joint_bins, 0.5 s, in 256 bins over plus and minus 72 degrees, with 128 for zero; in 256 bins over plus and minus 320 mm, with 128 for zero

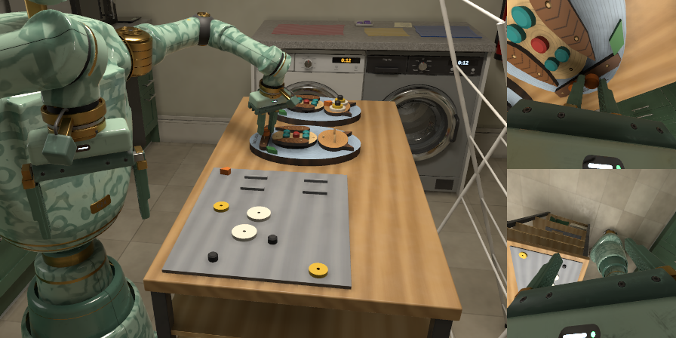R joints 128 52 -103 99 -112 121 -135, 481 -283 267, 1 0 -100, -65 -76 0, 110. L joints 88 96 -91 115 120 -112 26, 304 511 66, -19 11 -97, -50 -86 0, 25. Torso joints 307. Base. Camera 912 -631 594, -44 77 -45, 87 49 -2

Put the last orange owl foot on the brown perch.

128 128 128 128 128 128 128 255 127 128 127 128 127 130 127 1 128 128 128 128
